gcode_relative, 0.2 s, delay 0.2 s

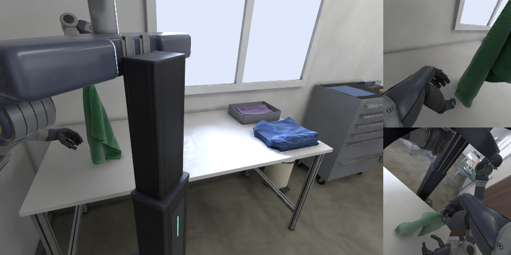R 380 -187 1247, -1 -1 -100, -81 59 0, 0, tips 18 43 124, 24 56 125, 4 50 127, -12 47 122, -28 49 109. L 457 -130 934, -62 -33 -71, -45 89 -1, 42, tips 15 -18 124, 21 -75 125, 4 -75 125, -13 -76 121, -28 -78 109. Base. Camera -403 416 1491, 37 -81 -46, -90 -44 4

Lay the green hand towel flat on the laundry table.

T2 G91 G1 X-3.2 Y-5.0 Z-5.5 A0.6 B-1.0 C-5.8 S42.0
